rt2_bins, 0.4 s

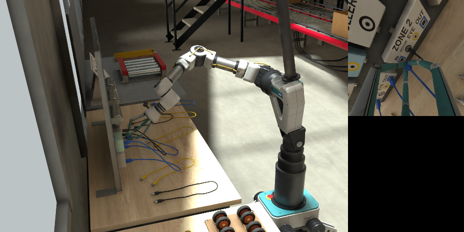R 860 -131 94, 81 -2 -59, -59 0 -81, 9, tips 0 -7 198, 12 5 199, -11 5 199. Base. Camera 963 1562 986, -18 -88 -43, -97 23 -7

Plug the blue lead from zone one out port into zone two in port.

0 136 128 127 128 127 128 255 128 128 128 128 128 128 129 128 127 128 128 128
